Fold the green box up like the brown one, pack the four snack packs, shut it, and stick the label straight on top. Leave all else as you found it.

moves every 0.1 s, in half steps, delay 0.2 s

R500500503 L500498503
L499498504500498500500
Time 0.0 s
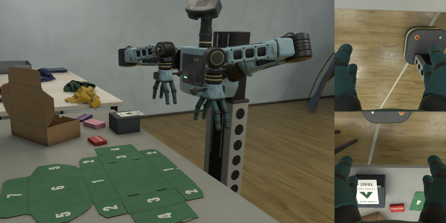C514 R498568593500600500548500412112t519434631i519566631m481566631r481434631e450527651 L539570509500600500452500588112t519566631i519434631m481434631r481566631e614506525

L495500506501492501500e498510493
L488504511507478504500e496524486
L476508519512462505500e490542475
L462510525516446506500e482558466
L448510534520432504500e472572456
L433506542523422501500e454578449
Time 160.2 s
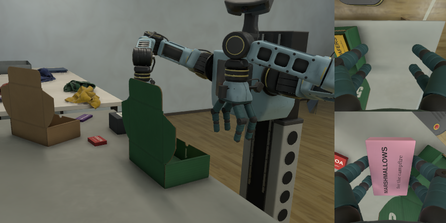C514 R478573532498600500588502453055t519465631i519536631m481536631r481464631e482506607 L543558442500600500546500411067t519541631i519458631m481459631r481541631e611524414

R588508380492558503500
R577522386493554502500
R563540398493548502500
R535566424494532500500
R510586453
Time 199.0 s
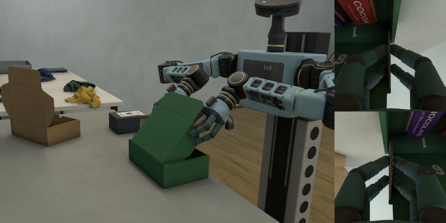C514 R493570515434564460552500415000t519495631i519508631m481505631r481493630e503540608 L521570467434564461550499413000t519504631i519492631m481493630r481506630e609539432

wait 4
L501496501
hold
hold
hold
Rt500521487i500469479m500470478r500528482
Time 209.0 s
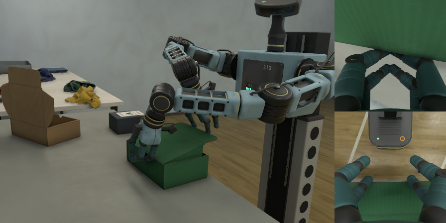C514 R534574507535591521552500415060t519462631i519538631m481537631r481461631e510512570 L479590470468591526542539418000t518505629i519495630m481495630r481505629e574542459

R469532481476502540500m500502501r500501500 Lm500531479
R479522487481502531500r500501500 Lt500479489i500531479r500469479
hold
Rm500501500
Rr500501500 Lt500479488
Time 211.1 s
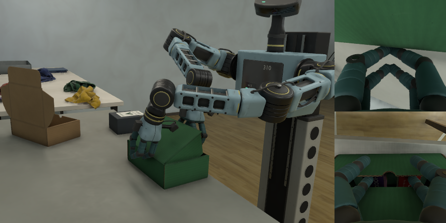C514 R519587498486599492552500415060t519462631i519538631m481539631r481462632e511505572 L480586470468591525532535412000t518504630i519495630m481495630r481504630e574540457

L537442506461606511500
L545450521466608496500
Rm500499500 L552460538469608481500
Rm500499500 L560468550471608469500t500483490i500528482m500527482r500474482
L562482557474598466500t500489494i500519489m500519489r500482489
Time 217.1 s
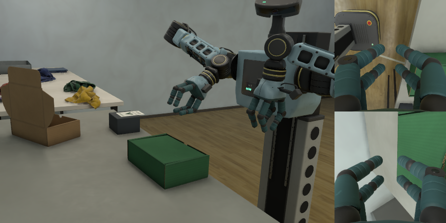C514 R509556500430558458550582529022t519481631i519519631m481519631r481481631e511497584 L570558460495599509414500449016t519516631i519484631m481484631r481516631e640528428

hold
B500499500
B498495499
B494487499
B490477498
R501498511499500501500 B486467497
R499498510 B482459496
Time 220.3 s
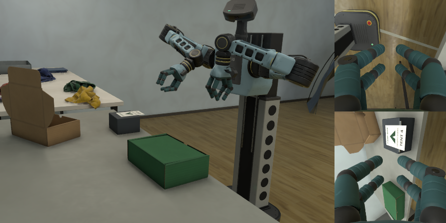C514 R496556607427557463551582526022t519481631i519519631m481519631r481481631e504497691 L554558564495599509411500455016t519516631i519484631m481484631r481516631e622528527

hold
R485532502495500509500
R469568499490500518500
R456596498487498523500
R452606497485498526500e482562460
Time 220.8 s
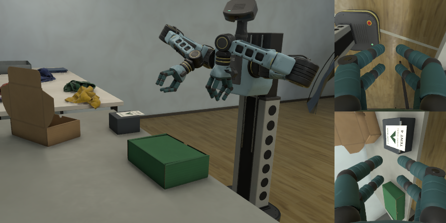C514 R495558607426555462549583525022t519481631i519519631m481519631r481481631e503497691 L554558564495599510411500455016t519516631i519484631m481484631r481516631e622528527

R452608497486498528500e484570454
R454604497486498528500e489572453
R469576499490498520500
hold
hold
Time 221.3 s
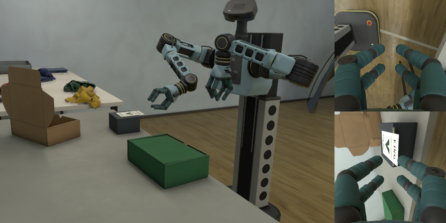C514 R485578606418538457533593517022t519481631i519519631m481519631r481481631e500510683 L554558564495599510411500455016t519516631i519484631m481484631r481516631e622528527

hold
R500500503
hold
R484506497
R458516487
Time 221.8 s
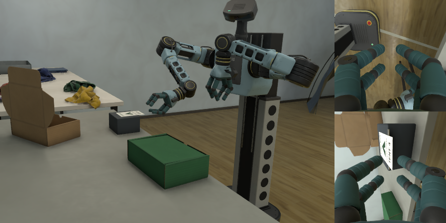C514 R483582606417534456530594516022t519481631i519519631m481519631r481481631e500514681 L554558564495599510411500455016t519516631i519484631m481484631r481516631e622528527

R444522482
R445522481
R455516484
R465512485e501506493
R474508490
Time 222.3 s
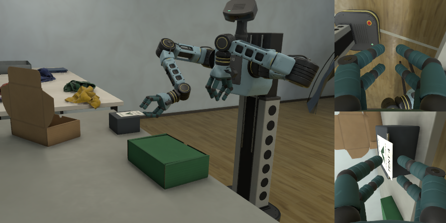C514 R475585603417534457530594516022t519481631i519519631m481519631r481481631e499516681 L554558564495599510411500455016t519516631i519484631m481484631r481516631e622528527

hold
hold
hold
Rt500505500i500495500m500495500r500505500
hold
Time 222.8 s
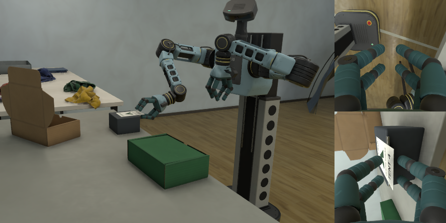C514 R471586601417534456530594516022t519481631i519519631m481519631r481481631e499517680 L554558564495599510411500455016t519516631i519484631m481484631r481516631e622528527

Rt500505500
Rt500505500i500495500m500495500r500505500
Rt500505500i500495500m500495500r500505500
Rt500505500
Rt500505500i500495500m500495500r500505500
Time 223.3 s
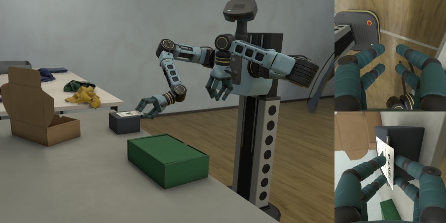C514 R471586601417534456530594516010t519487631i519513631m481513631r481487631e499517680 L554558564495599510411500455016t519516631i519484631m481484631r481516631e622528527

Rt500505500i500495500m500495500r500505500
Rt500505500m500495500
Rt500501500m500497500
Rt500505498i500493497m500493497r500507497
Rt500509495i500485493m500486493r500514493
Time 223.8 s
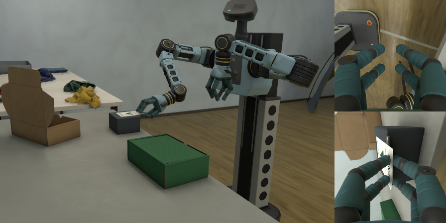C514 R471586601417534456530594516000t519493632i519508631m481508631r481492631e499517680 L554558564495599510411500455016t519516631i519484631m481484631r481516631e622528527

Rt500513492i500481489m500482489r500518489
Rt500512493m500483490r500517490
Rr500516491
Ri500484491m500484491
hold
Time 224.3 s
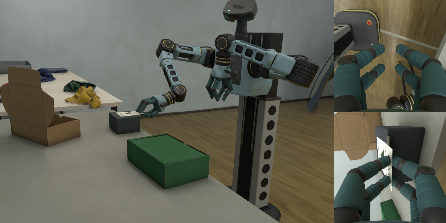C514 R471586601417534456530594516000t519494630i519506630m481506630r481494630e499517680 L554558564495599510411500455016t519516631i519484631m481484631r481516631e622528527

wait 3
R504484504501500496500
R506468505504500493500
R510450506505500488500
R516438509505500488500
R525424514505500488500e508442534
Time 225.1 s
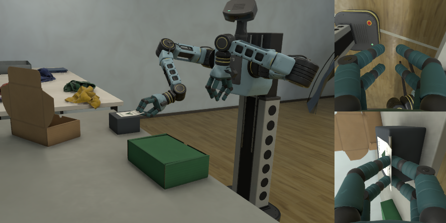C514 R471585601417536457531593517000t519494630i519506630m481506630r481494630e499516681 L554558564495599510411500455016t519516631i519484631m481484631r481516631e622528527

R534416519505500491500e511434539
R543408524505500491500e515432540
R550406525504500493500e518436540
R564412524504500493500e522442530
R578422521502502494500
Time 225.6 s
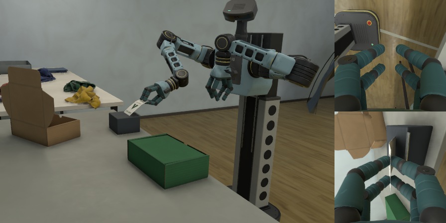C514 R476570603420543458538590520000t519494630i519506630m481505630r481494630e501505688 L554558564495599510411500455016t519516631i519484631m481484631r481516631e622528527

R593436516
R597448511501504499500
R576468508
hold
R517494505
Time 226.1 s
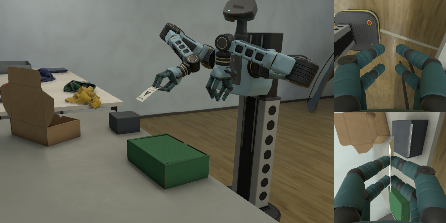C514 R492556607422547459542588521000t519494630i519506630m481505630r481494630e505495690 L554558564495599510411500455016t519516631i519484631m481484631r481516631e622528527

hold
hold
hold
B501502500
B504508501
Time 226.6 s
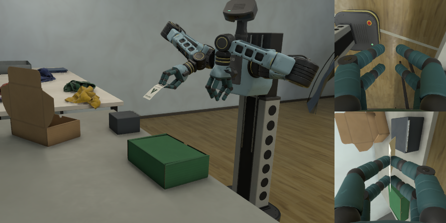C514 R497554607421547460542588521000t519494630i519506630m481505630r481494630e506493688 L554558564495599510411500455016t519516631i519484631m481484631r481516631e622528527

B508516502
B512525503
B516534504
B520542505
B523548506
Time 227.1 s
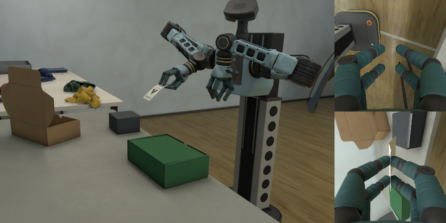C514 R497554601422547460542588521000t519494630i519506630m481505630r481494630e506493681 L555558558495599509411500454016t519516631i519484631m481484631r481516631e623528521

B525553506
B527558507
B529561507
B530563508
B531564508
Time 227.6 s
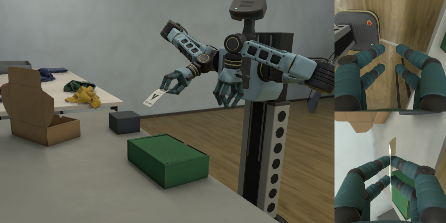C514 R499554570422547458542588522000t519494630i519506630m481505630r481494630e506493651 L558558527495599509412500452016t519516631i519484631m481484631r481516631e627528492

B531564508
B530562507
B528559507
B526555507
B523550506
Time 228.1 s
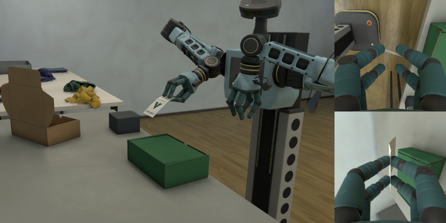C514 R503554529424547456541588524000t519494630i519506630m481505630r481494630e508493611 L562558488495599509414500450016t519516631i519484631m481484631r481516631e632528456

B521543505
B517536504
B514528504
B510520502
B506511501
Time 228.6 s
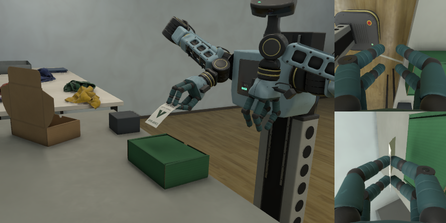C514 R506554499425547454540588525000t519494630i519506630m481505630r481494630e509493581 L567558460494599509415500448016t519516631i519484631m481484631r481516631e637528429

hold
R500498506
hold
hold
hold
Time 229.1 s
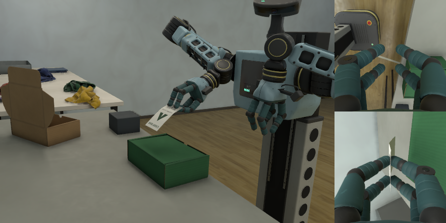C514 R507554493425547454540588524000t519494630i519506630m481505630r481494630e510493575 L568558454495599509415500448016t519516631i519484631m481484631r481516631e638528423

hold
hold
hold
R497534495 L458506505499500499500
R496568486501498501500 L415512505497500497500
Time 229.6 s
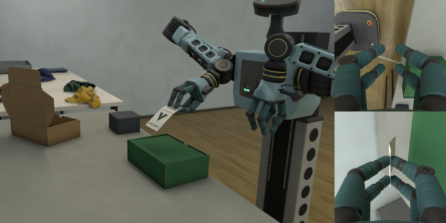C514 R507554493425547454540588525000t519494630i519506630m481505630r481494630e510493574 L568558454495599509415500448016t519516631i519484631m481484631r481516631e638528423

R496588486 L378520505
R498586493e495540458 L363522507496500499500
R504572504502500494500e495532472 L362522509494500500500
R513562509506500490500 L365520511493500499500
R518556513510500482500 L363520510
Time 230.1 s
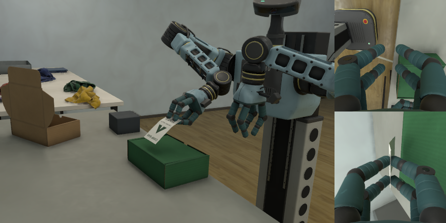C514 R506565490425547454540588526000t519494630i519506630m481505630r481494630e508499568 L552561454497600508415502448016t519516631i519484631m481484631r481516631e621529422

R518552513513500479500 L362520509493500499500
R516548512513500477500 L359522509
R515544510513500477500 L365522514493500502500
R512530508 L383526538
R507516507 L406532567
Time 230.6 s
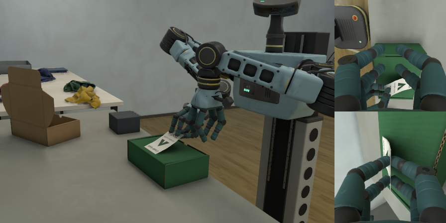C514 R509577492430558458549582531000t519494630i519506630m481505630r481494630e507504566 L524565455499600505415502448016t519516631i519484631m481484631r481516631e595530430

R504504504503498497500 L422536588
L431540599
L433540603
L435542600
L446544583
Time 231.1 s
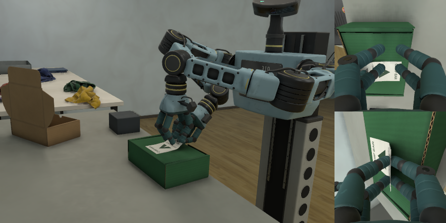C514 R510581493435564460554577534000t519494630i519506630m481505630r481494630e506506566 L505572467499600503415501448016t519516631i519484631m481484631r481516631e577530443

L461546562
L480546535
L491542516
L498530506
hold
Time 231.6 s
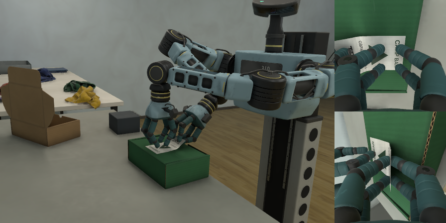C514 R510581493435564460554577535000t519494630i519506630m481505630r481494630e506506566 L494581482499600503415500448016t519516631i519484631m481484631r481516631e568533456

L501512501500500500500
R501500501
Lt500500501i500499501
hold
Rt500506498i500492496m500492496r500508496
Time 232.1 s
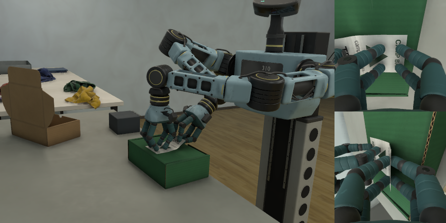C514 R510581493435564460554577535000t519494630i519506630m481505630r481494630e506506567 L494583483498600502415500448015t519516631i519484631m481484631r481516631e567534457

Rt500501500i500501500m500501500r500501500 Li500499501
Rt500498500i500502500m500502500r500498500 Lt500501501
Rt500496500i500504500m500504500r500496500
Rt500490500i500509500m500508500r500490500
Ri500511500m500509500r500490500
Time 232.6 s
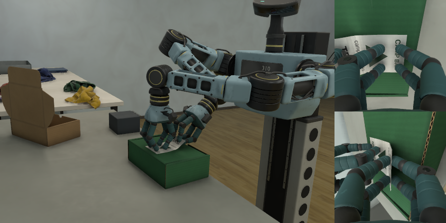C514 R510581493435564460554577535000t519494631i519507630m481508631r481493630e506506567 L494583483498600502415499448015t519515631i519484631m481484631r481516631e567534457

Rt500493500i500510500r500493500 Lt499502501
Ri500508500
R501498501
R503494503
Rm500500501r500500501
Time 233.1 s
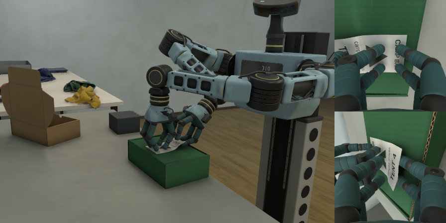C514 R510581493435564459554577535019t519483631i519519631m481517631r481483630e506506567 L494583483498600502415499448015t519515631i519484631m481484631r481516631e567534457

R503494503i500501500
R506496505
R515494510i500499500
R527492518e505490497 Lt500503501i500498501
R537486525501502499500i500499500e507486495
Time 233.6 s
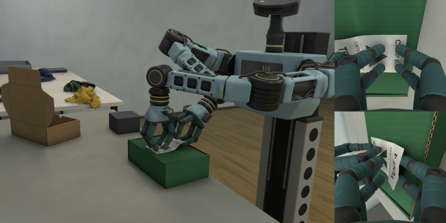C514 R510581493435564459554577535021t519483631i519521631m481517631r481483631e506506567 L494583483498600502415499448015t518515631i519484631m481484631r481516631e567534457

R546482530503502497500i500499500e507484498 Lt500505502
R547476528504502496500i500498500e506482502 Li500498502
R535472533504502490500 L500504500t500505502
R508470545503508481500 L500490500t500506502
R485468553504512474500 L504478501t500510502i500493501m500497500r500503500
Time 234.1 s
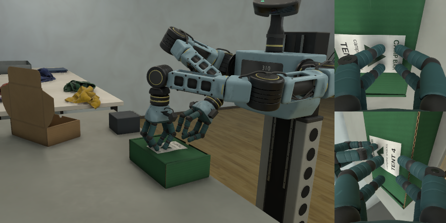C514 R517578498435565460555576535019t519483631i519519631m481517631r481483631e507503567 L494583483498600502415499448013t518514630i519485631m481484631r481516631e567534457

R470468559502516470500 L512468508t500510502i500492501
R466466563502516470500 L518466510t500503500i500497499
R466466563502516470500 Lt500498499
R471472551501514474500e494500594 L510488504t500496499i500502499
R481482531 Lt500497499
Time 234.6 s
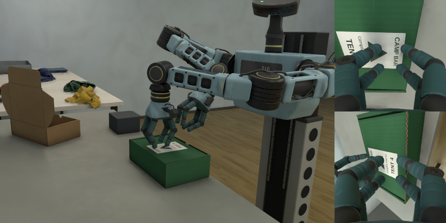C514 R516572508444576466569565532018t519483631i519517631m481517631r481483631e504501583 L495580484498600503415500448029t518524633i519479632m481481631r481519631e568532456

R491492513
hold
hold
hold
hold
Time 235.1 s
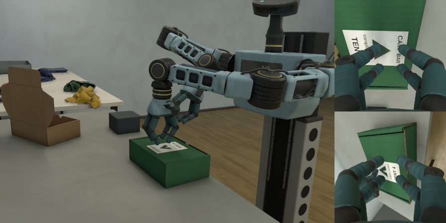C514 R512569514451582469578556527018t519483631i519517631m481517631r481483631e503501595 L496578484498600503415500448024t518520631i519480631m481481631r481519631e568532456

hold
R503500500 L503500500
R504500498
L504500498
hold
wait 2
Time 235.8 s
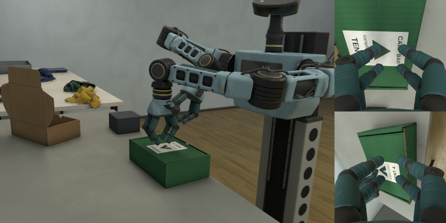C514 R512569514451582470578557527018t519483631i519517631m481517631r481483631e503501595 L496578484498600503415500448024t518520631i519480631m481481631r481519631e568532456

R485490526501510490500t500494501i500506500m500506500r500494500 L531502519
R469482553503518479500t500482501i500518500m500518500r500482500 L559506536
R455474575504526471500t500477500i500523500m500523500r500477500 L571520544
R450472584505528467500 L562530539
R449470585505530467500 L541536523
R449470585505530467500 L522532511501502499500
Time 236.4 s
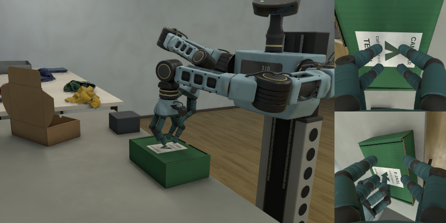C514 R508567521456586474584549522045t519469632i519530631m481530632r481470632e503503604 L502580488498600502415499448023t518520631i519480631m481481631r481519631e571534451

R449472585505530467500 L509520502
R451474582507528468500e525524568
R464480559504520477500
Rr500499500 L503508500t500499500
L503496500
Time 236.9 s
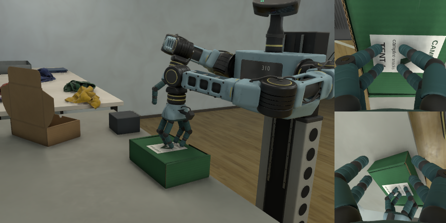C514 R498561538473595484596528505065t519459631i519541631m481540632r481460631e508510623 L507584491497600502414499449024t518520631i519480631m481481631r481519631e573536449

R499498501503502500500 L504478498t500505500i500493499m500493500r500507500
L508448494t500518500i500482499m500483500r500517500
L518420486t500517500i500484500
L540418464t500511500
L566434441
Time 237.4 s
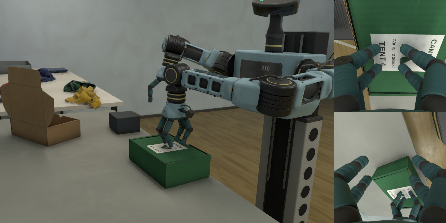C514 R495560542478597486597522500065t519459631i519541631m481540632r481459631e509510626 L507581491498600503414500449035t519526631i519475631m481475631r481525631e573535449

R504498498 L584448420
L595458411
Re499502499 L598460408e596472427
L598462408e599468436
L596462409
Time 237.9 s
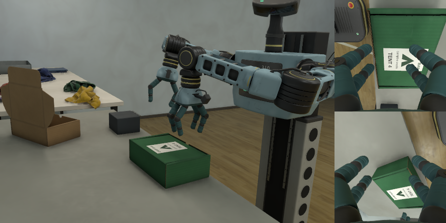C514 R495560542478597486597522500065t519459631i519541631m481540632r481459631e509510626 L519568480497600503414499449056t519537631i519464631m481464631r481536631e583530438

L598462410
L598462410
L594464412
L570474436
hold
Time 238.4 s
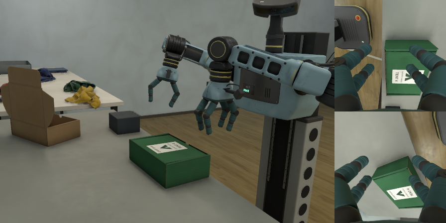C514 R495560542478597486597522500065t519459631i519541631m481540632r481459631e509511626 L537560461497600503414499449057t519537631i519464631m481464631r481536631e605526426

hold
hold
hold
hold
hold
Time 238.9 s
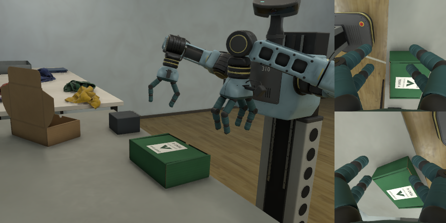C514 R495560542478597487597523500065t519459631i519541631m481540632r481459631e509511626 L546557453498600503414500449057t519537631i519464631m481464631r481536631e614526423

hold
hold
hold
hold
hold
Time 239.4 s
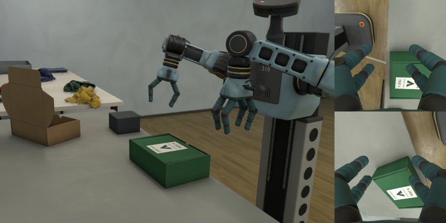C514 R495560542478597487597523500065t519459631i519541631m481540632r481459631e509511626 L546557453498600503414500449057t519537631i519464631m481464631r481536631e614526423

hold
hold
hold
hold
hold
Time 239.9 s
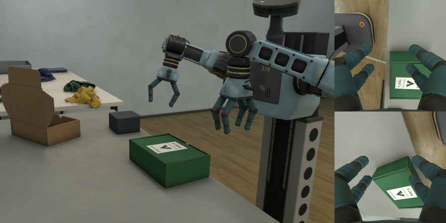C514 R495560542478597487597523500065t519459631i519541631m481540632r481459631e509511626 L546557453498600503414500449057t519537631i519464631m481464631r481536631e614526423

done
